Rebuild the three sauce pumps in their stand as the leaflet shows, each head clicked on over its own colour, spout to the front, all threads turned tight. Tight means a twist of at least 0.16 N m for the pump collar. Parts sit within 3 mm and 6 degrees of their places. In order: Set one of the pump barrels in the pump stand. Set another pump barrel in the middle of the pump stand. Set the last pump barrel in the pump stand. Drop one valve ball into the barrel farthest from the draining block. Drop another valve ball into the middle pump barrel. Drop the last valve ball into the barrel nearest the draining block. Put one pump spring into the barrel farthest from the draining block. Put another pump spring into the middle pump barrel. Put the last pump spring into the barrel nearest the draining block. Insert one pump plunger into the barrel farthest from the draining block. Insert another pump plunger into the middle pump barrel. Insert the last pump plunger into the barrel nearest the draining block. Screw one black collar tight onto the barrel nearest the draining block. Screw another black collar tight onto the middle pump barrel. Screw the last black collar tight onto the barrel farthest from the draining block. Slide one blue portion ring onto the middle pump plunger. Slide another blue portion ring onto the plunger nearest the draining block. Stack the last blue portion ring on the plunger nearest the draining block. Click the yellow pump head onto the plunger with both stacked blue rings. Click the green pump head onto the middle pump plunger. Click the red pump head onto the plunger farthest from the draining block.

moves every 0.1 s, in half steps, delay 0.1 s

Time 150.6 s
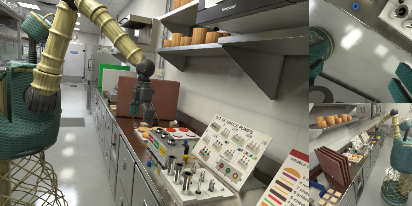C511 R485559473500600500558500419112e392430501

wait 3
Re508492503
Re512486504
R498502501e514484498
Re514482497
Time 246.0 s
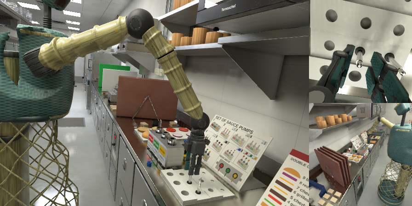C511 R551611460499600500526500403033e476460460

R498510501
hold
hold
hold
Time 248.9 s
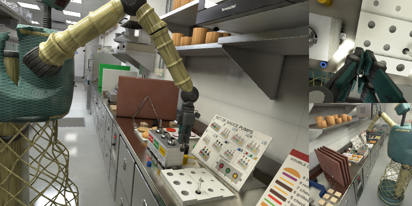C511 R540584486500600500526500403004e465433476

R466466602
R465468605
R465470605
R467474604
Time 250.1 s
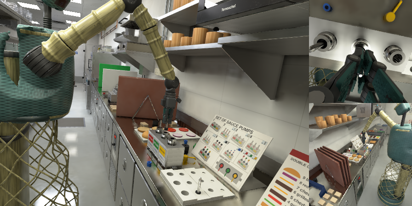C511 R524577538500600500526500403004e457423513

hold
R497510503
R497522503
R498524501
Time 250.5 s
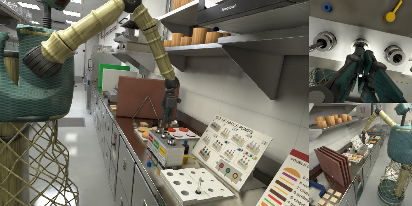C511 R523578538500600500526500403004e457424513

R500520500
R498526501
R498532501
R498530501
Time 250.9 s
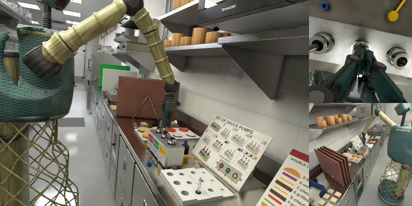C511 R523584538500600500526500403004e460427514

R498522501501500502524
R498512501
hold
hold
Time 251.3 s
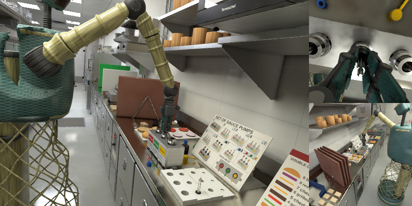C511 R523589538500600500526500403029e462431515

hold
hold
R500462500
R502428495
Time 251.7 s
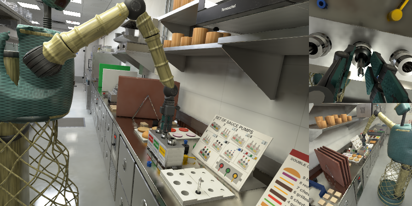C511 R523588538499600500526500403030e462431515

R511422468
R520440438
R533468411e499488427
R539496400500500500500e512506422
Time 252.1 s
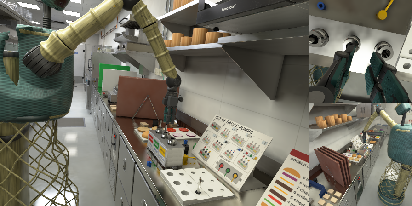C511 R526573529500600500526500403030e456422507

R540508395
R538510396500500500503
R538512396
R539516398497500499500
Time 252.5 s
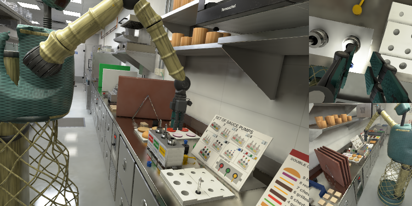C511 R535575506500600501526501403032e459425490

R539524400
R538530403
R537534401
R533536400
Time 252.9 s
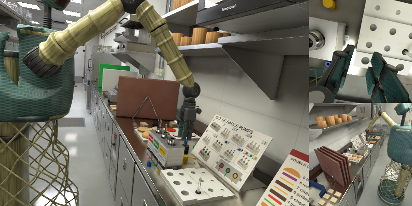C511 R543581484500600500526500403033e464432476

R532536403
R532538403
R532540403
R530546404
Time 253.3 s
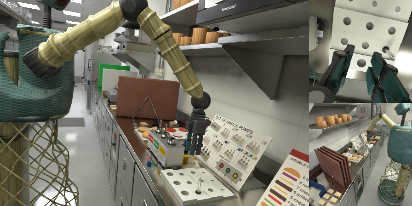C511 R551589462499600500526500403033e468443463

R529554411
R525562423
R514568455
R505570485
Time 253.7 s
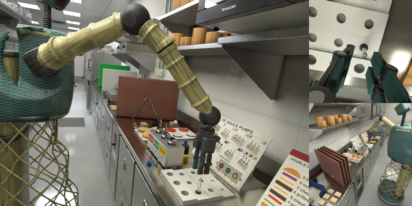C511 R556602444499600500526500403033e472457452

R499566503
R498556505
R497532503
hold
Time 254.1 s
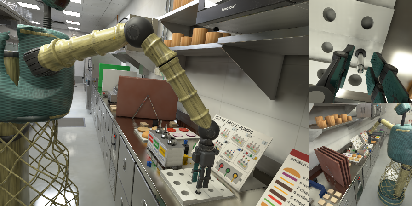C511 R557615443499600500526500403033e476469451

hold
hold
R499498503
hold
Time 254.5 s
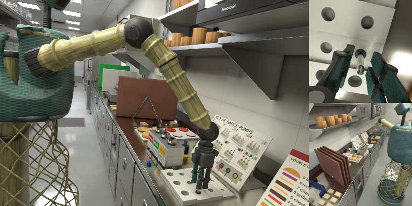C511 R557615443500600500526500403033e476469451

R500502500
R498504501
R498504501500500500467
hold
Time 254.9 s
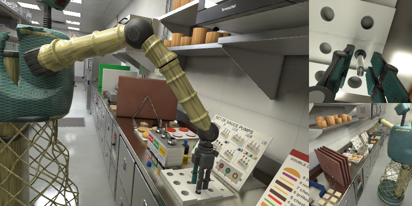C511 R557616443500600500526500403033e476470451

hold
hold
hold
hold
hold
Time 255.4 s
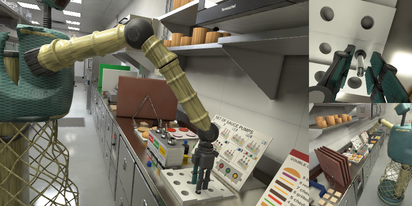C511 R557616443500600500526500403023e476470451

hold
hold
hold
R499470503e490480491
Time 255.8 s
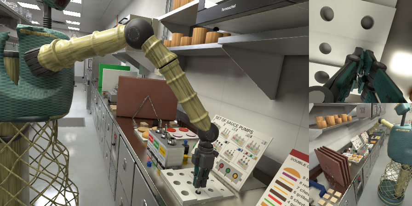C511 R557617443500600500526500403004e476470451

R498440505
R489420520
R479418539500500500500
R472428563
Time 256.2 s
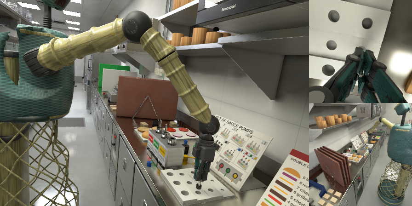C511 R556607444500600500526500403004e473462450

R468442580
R469452588
R470454592
R471454594
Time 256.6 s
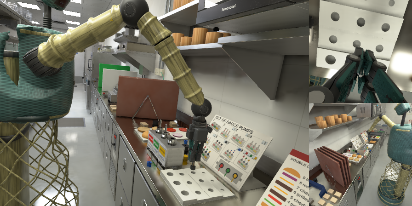C511 R550593460501600500526500403004e469447459

R471454594
R469456594
R468458593
R468462593
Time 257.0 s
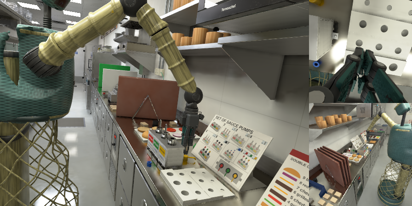C511 R544584480501600500526500403004e465435472

R469462594
R469466594
R469470594
R471484587
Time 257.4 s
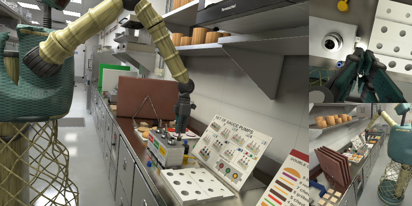C511 R537576500501600500526499403004e461426486

R474500575e495494541
R486516545
R495524515
R500518500
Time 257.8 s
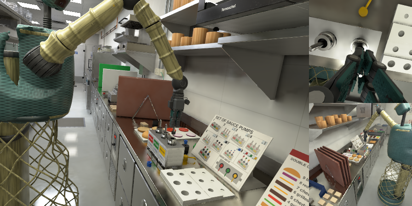C511 R532575516500600499526499403004e459424496

hold
hold
hold
hold
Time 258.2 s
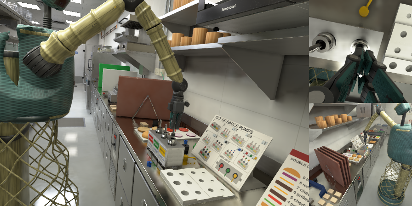C511 R532578516500600500526500403004e460426496

hold
R499500498
hold
hold
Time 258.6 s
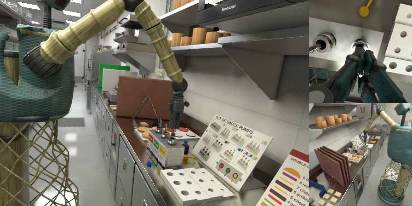C511 R532578516500600500526500403004e460426496

hold
R498510501
R498522501
R498524501
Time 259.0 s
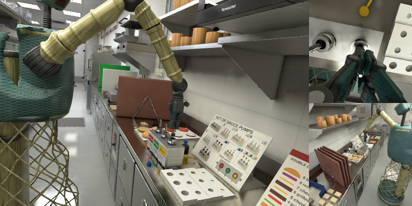C511 R532578516500600500526500403004e461426496

R498520501
R498526501
R498532501
R500528500
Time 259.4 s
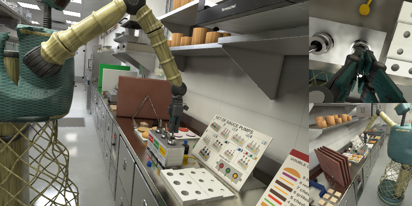C511 R531584516500600500526500403004e463430497

R500522500500500500524
hold
hold
hold
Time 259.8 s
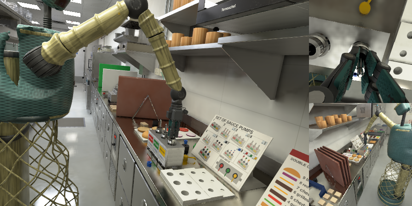C511 R532589515500600500526500403026e466433497

hold
hold
R500468500
R502436504
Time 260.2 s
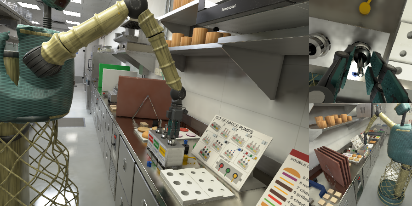C511 R531588515500600500526500403030e465433497

R509422522500504500500
R520432544500508500505
R537464569500510500500
R549496584501512502515
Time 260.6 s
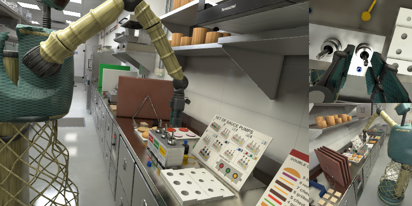C511 R535573522501600500522500402035e460425499

R550524586499516503500
R547534584500518500515
R543544580500518500500
R542554576501518497513
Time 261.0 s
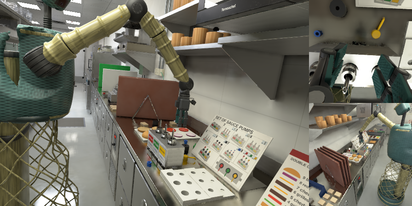C511 R545578540499600500510500401061e464433513

R539566570501518497500
R538574562502518499504
R536578557500518500500
R535580555499516498500
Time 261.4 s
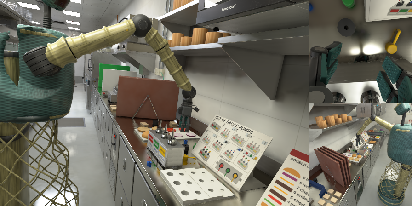C511 R554592555499600500497500400075e471449527

R533580554501514497500
R530582548501512497500
R522574532501508497500
R511560517
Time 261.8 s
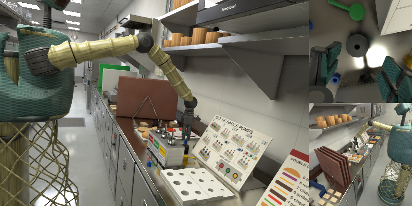C511 R561610566499600500487499401075e477469537

R504534505
hold
hold
hold
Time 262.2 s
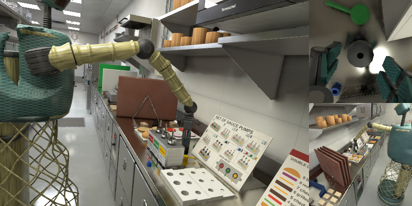C511 R562616568500600500486500401075e478477538

R502518499500486500500
R504536500500474500500
R504546500500480500500
R503542501
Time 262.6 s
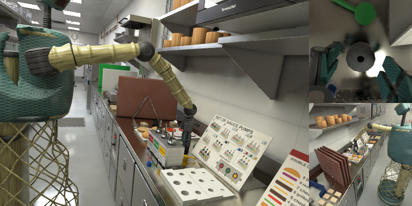C511 R563621568500600500498500400075e480481537

R498526501
hold
hold
hold
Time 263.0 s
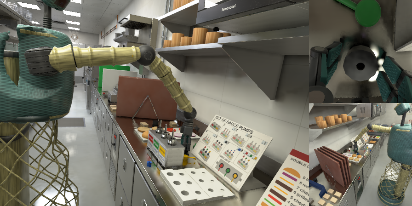C511 R563626568500600500499500400075e481486537

hold
R500502500
R500502500500498500465
hold
R502500499500500500500
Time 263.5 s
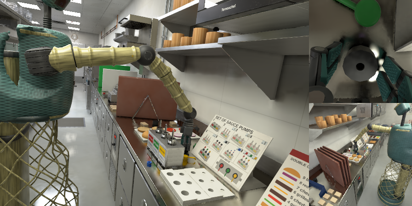C511 R563626568500600500500500400071e481486537

hold
hold
hold
R497466499500484500500
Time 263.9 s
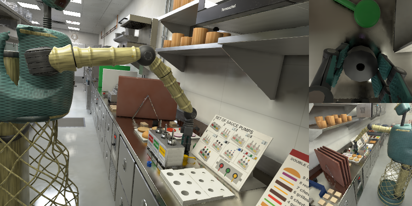C511 R563626567500600500500500400052e481486537

R496432495500464500500
R493412488500440500500
R485416480500424500500
R488420477500416500500
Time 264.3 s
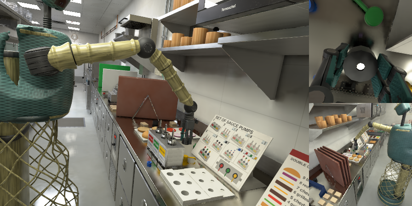C511 R562612565501600500533500406052e480476533

R488430475500416500500
R489436474501414502500
R489440474501416502500
R488444470500416500500e498464425
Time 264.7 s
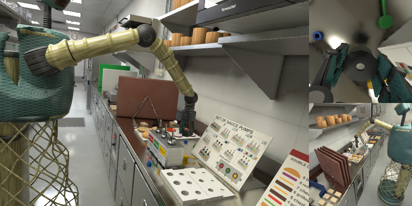C511 R559598560500600500583500444052e479462519

R485452467500416500500e497470424
R481458463500416500500e494472422
R477464460500416500500e494476421
R475466459500416500500e493480419
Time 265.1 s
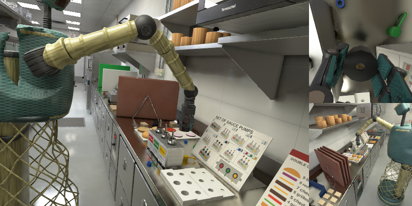C511 R555587552500600500600500505052e478455503

R472470457500416500500
R472472457500414500500
R469474456500416500500
R469474454500416500500
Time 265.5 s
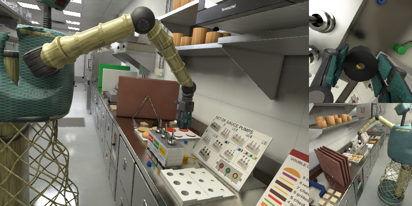C511 R550581542500600500577500564052e476451485

R468474453500418500500
R467474451500416500500
R464474448500416500500
R460476443500416500500e473504405
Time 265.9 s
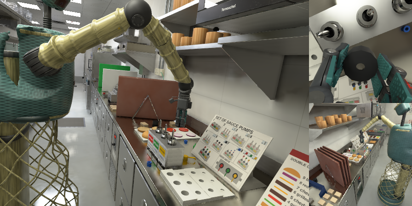C511 R542576532500600500524500597052e472449466

R457480437498418501500e469508402
R457500437500426500500
R462520444500438500500
R476540469498464501500
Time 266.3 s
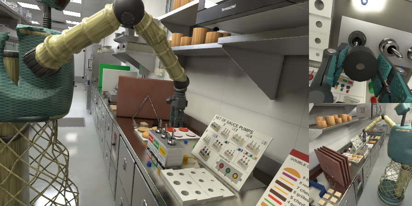C511 R533574518501600501466500594052e466450446

R493546492498488501500
R499530503
R501508502500500500500
hold
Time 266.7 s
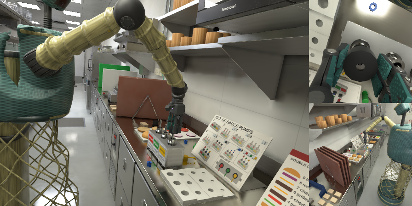C511 R532582516500600500456500590052e466454443

hold
R501508502
R503516503
R501516502
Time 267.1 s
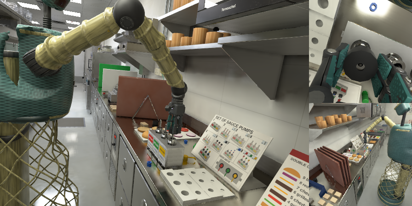C511 R532583515500600500456500590052e466455443

R500510500
R498504501
hold
hold
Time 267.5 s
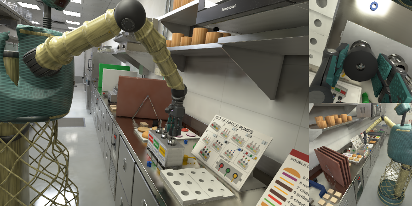C511 R532585515500600500456500590052e467456444

hold
hold
R500500500
R498502501
R498504501
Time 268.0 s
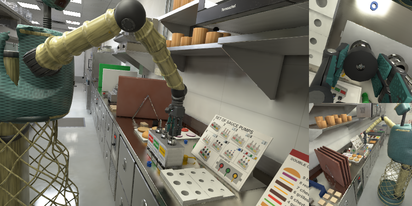C511 R532585515500600500456500590052e467456444

R498506501
R498508501
R498508501
hold
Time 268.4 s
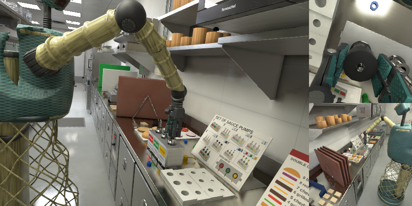C511 R532587515500600500456500590052e468457444

hold
hold
R501520502
R502538504e514524507
R501538502
